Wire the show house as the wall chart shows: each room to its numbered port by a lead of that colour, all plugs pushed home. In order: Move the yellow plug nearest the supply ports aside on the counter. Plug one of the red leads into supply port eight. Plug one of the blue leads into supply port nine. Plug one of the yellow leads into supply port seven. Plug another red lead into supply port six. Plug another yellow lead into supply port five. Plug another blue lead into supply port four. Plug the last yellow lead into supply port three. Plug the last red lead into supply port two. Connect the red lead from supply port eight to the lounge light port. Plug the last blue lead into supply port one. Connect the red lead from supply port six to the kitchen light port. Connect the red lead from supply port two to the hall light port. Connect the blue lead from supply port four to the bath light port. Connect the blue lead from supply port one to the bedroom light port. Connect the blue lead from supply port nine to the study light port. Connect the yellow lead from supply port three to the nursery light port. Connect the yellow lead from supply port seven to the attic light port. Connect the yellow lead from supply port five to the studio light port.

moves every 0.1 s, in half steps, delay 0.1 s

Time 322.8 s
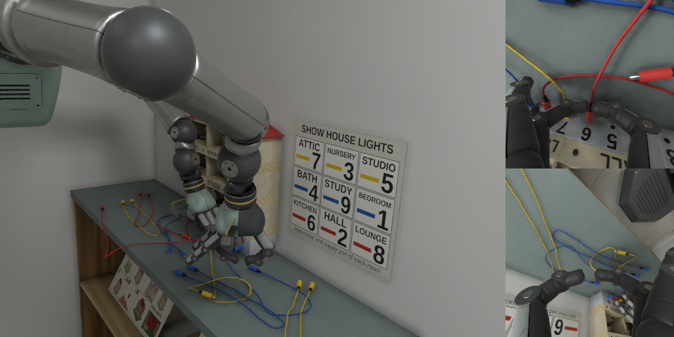C514 R499602459504596526402499518012t500484629i523601630m500514631r477601631e472502377 L477631558532595494449522583001t500511628i523417643m500493630r477420644e411514601

L520492514
L516494512
L515494510
hold
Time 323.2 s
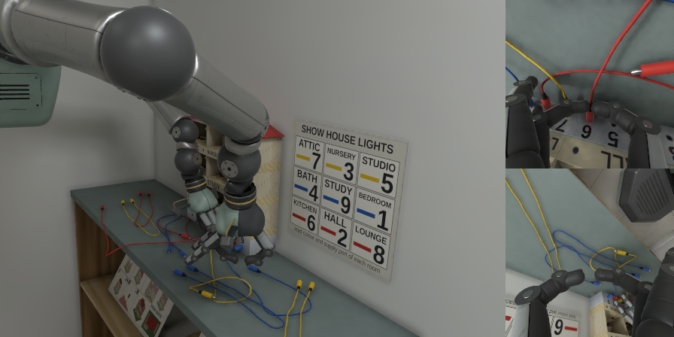C514 R499602459504596526402499518012t500484629i523601630m500514631r477601631e472502377 L478631559532595494449522583001t500511628i523422645m500493630r477422645e411514601

hold
L509494509
L504496505
L499496502
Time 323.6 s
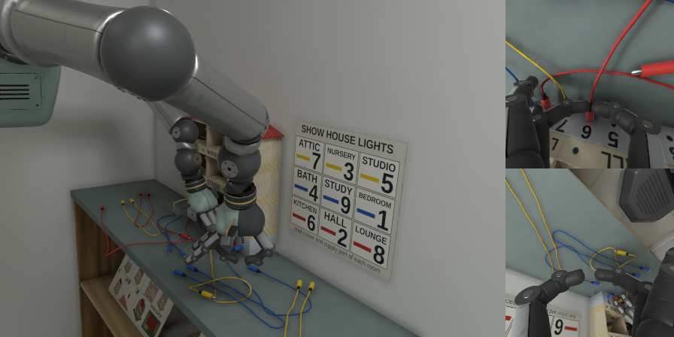C514 R499602459504596526402499518012t500484629i523601630m500514631r477601631e472502377 L478631559532595494449522583001t500511628i523422645m500493630r477422645e411514601

L496498499500502500500
L494498498t500498499i500494497m500503498r500494497
L494498498t500502500i500483491m500497500r500484492
L492496497t500504500i500480488m500494500r500480488
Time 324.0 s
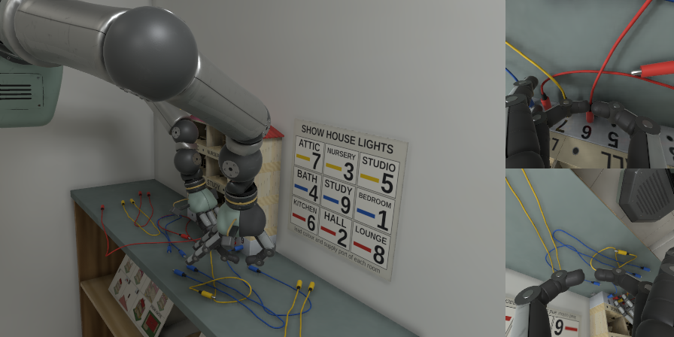C514 R499602459504596526402499518012t500484629i523601630m500514631r477601631e472502377 L478631559532595494449522583001t500511629i523419643m500492630r477419643e411514601

L489492495t500505500i500485490m500494500r500484490
L487488494i500490492r500489491
L484484491t500502500e500488503
L479480492500498500500e498484506
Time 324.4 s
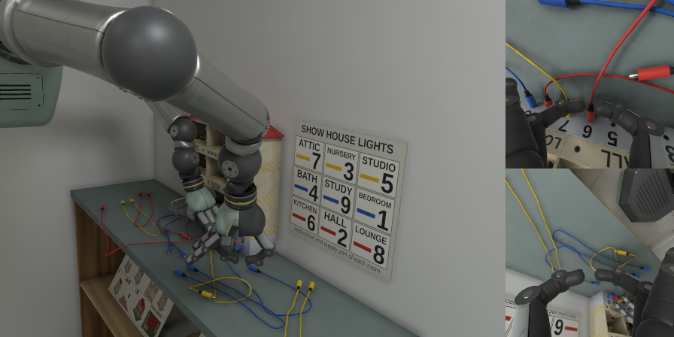C514 R499602459504596526402499518012t500484629i523601630m500514631r477601631e472501377 L476629557532595494449522583011t500516629i523400631m500487630r477400631e410512602

L471476499500494500500
L454474514502484501500
L436470531503474502500
L415474550503462502500e452486540
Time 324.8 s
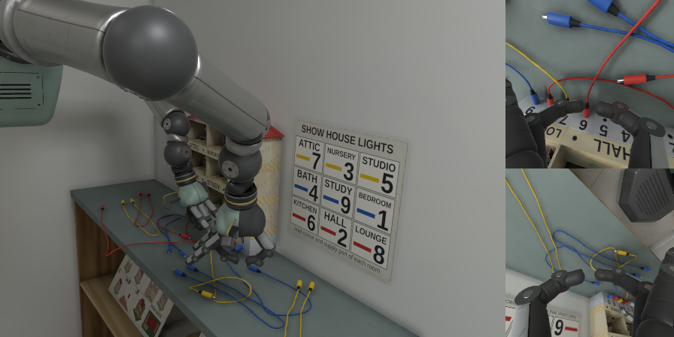C514 R499602459504596526402499518012t500484629i523601630m500514631r477601631e472501377 L468624559532595498442521579012t500516628i523398630m500486630r477397629e405509608

L402482565505454503500e444486544
L397490572505450503500e441492539
L394494577505446506500e437496536
L398498578504448508500e436500531
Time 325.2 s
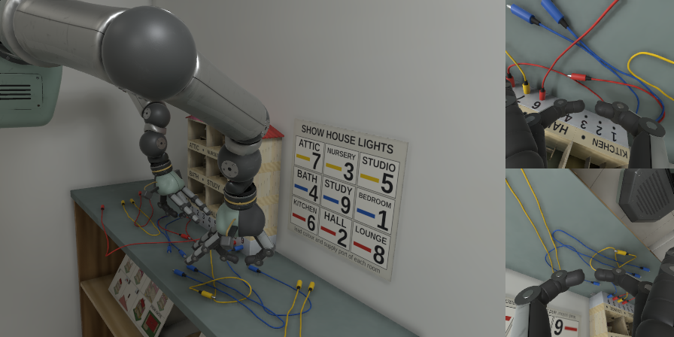C514 R499602459504596526402499518012t500484629i523601630m500514631r477601631e472501377 L446620573528595512417518554012t500516628i523398630m500486630r477397629e391507617

L402500580503448507500e433496529
L405500585503446507500e433492526
L413500585503448507500e425500523
L420500593503448507500e416508519
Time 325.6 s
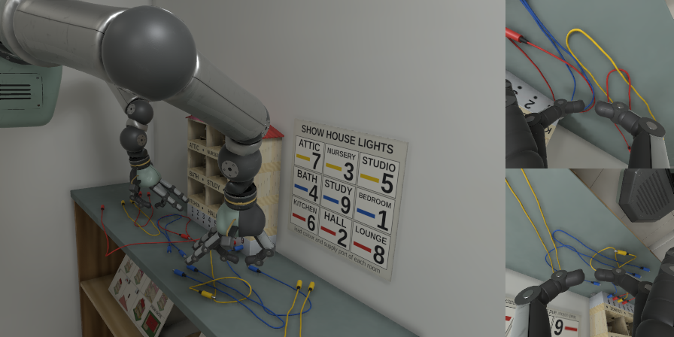C514 R499602459504596526402499518012t500484629i523601630m500514631r477601631e472502377 L425620592516596523402513517012t500516628i523398630m500486630r477397629e374506624

L425500602501446508500e422498516
L434502603501448508500
L442506606501448508500
L452510599500454507500
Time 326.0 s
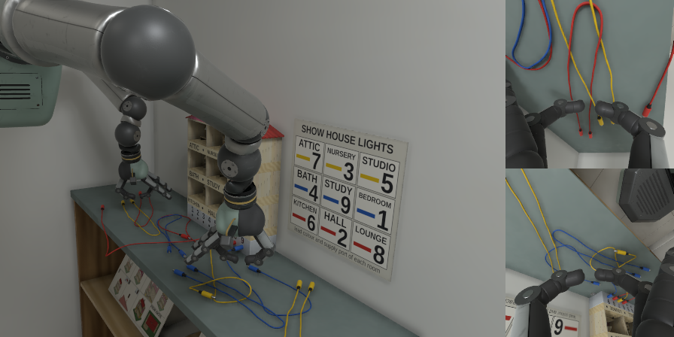C514 R499602459504596526402499518012t500484629i523601630m500514631r477601631e472502377 L409621614501596527403507476012t500516628i523398630m500486630r477397629e358505627

L461512585499462504500
L479508561500474503500e494496501
L491506540500484503500
L499502519500492500500
